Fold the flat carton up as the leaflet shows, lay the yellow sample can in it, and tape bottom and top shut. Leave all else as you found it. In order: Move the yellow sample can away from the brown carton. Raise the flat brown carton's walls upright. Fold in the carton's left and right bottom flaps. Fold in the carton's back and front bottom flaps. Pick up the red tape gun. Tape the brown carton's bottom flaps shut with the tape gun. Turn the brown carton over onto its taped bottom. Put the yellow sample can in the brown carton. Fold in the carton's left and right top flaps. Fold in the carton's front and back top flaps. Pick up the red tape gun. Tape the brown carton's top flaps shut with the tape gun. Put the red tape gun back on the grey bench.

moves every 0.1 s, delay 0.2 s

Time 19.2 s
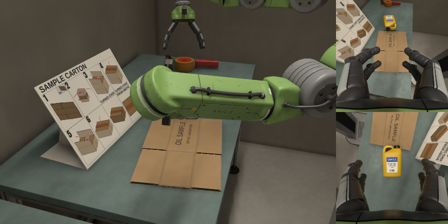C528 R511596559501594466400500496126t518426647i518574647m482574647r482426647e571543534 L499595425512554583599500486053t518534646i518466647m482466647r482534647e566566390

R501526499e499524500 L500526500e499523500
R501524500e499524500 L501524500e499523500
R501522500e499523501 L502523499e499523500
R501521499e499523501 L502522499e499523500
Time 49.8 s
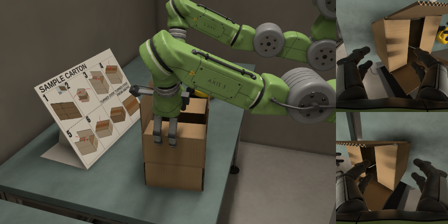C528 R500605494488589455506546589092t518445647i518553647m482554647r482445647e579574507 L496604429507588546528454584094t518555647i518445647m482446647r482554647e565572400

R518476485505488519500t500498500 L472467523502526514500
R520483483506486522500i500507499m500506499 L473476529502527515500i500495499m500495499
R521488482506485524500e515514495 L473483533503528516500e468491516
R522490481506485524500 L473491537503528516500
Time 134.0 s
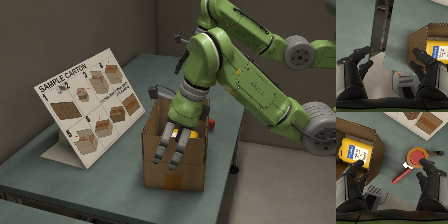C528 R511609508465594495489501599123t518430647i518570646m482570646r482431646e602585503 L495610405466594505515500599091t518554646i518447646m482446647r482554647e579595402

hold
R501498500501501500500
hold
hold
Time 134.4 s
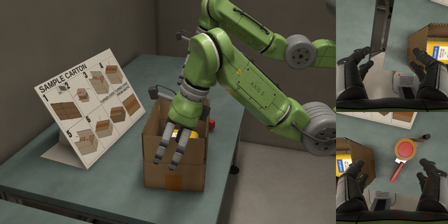C528 R512609518466594505516501599123t518430647i518570646m482570646r482431646e602584504 L495610405466594505515500599091t518554646i518447646m482446647r482554647e579596402

R500512496500500497500 L500512504500500497500e503496502
R499525492499500494500 L500524508499500494500
R499528490499499493500 L499528510499500493500
R499525489499499494500 L499524512499501494500
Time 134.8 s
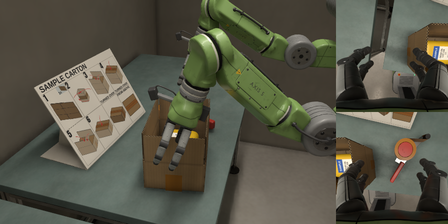C528 R512611517468595505517500599123t518430647i518570646m482570646r482431646e602584504 L495611406468595505515500599091t518554646i518447646m482446647r482554647e580595402

R498514485499500495500 L501515515499501495500
R498506482499500495500 L503506518499500496500
R498501479 L504500520
R498500476 L505500523500500499500
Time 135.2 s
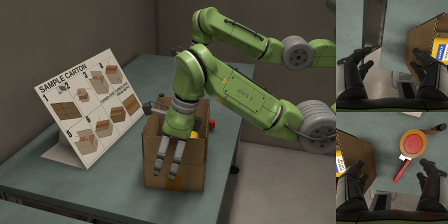C528 R511621511477597504516500599123t518430647i518570646m482570646r482431646e599584502 L495622411477597504516500599091t518554646i518447646m482446647r482554647e579595404

R497503475 L506503526
R497507475r500495499 L506507526r500505499
R497513475r500492498 L505512525r500506499
R497517476r500489497 L504517523r500508499
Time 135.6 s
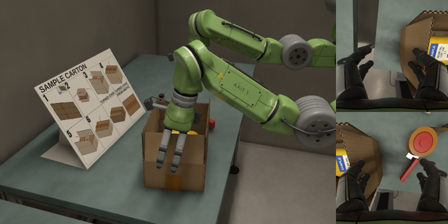C528 R510622502480598504516500599121t518432647i518570646m482570646r482436648e597583500 L497623420479598503516500599090t518553646i518447646m482446647r482549647e579594408

R497521480r500487497 L504521520t500503500r500510499
R498523484r500485496 L503524516r500512499
R499524489r500487496 L503525511r500514499
R501520494 L502521506r500514499
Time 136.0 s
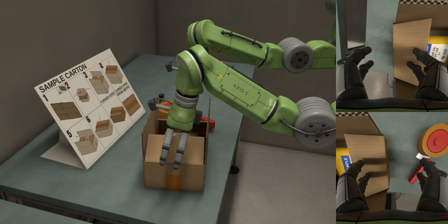C528 R509628493480598503516500599123t518430647i518570646m482570646r482435648e596585497 L498629429479598503516500599091t518554646i518447646m482446647r482546646e580597411

R504496500500500499500 L498500498500500503500r500510500
R508471503r500500499 L495477491501500505500t500499500
R509459500500500498500r500503501 L494464487501500507500r500501500
R509463493500500497500r500504501 L493463487501500507500r500495501
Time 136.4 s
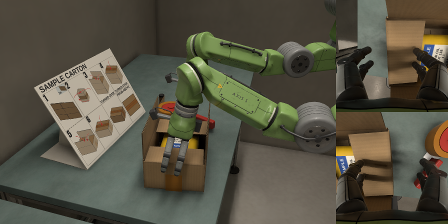C528 R509634490480598503516501599123t518430647i518570646m482570646r482422644e597587496 L498635432479598504516500599092t518554646i518447646m482446647r482560645e582600411

R507472482500500497500r500505502 L491465488500500506500r500493501
R504483471500500496500r500505502 L487467490500500505500r500493501
R502490462500500496500r500504502 L482471492
R501495457499500496500r500503501 L477475495500500502500r500497500
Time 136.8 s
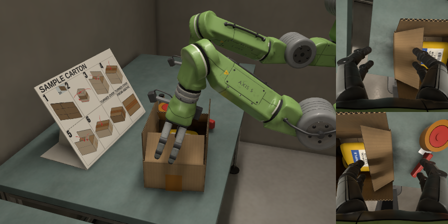C528 R512620487483599502516500599123t518430647i518570646m482570646r482426645e596579495 L494620427470595505516500599091t518553646i518447646m482446647r482559646e581596409

R501500457499500496500 L473481498
R501503459499500497500 L470485501
R501511464499500498500 L466489504
R501518472 L464493506
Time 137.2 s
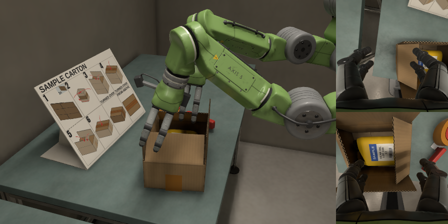C528 R512617470489599502516500599123t518430647i518570646m482570646r482430647e592573488 L484610424467594505516500599091t518553646i518447646m482446647r482554647e572588410

R501522484 L465499508
R501522495 L469505508
R502523500e501507501 L479514507e484502503
R502523501500500500500 L489520505
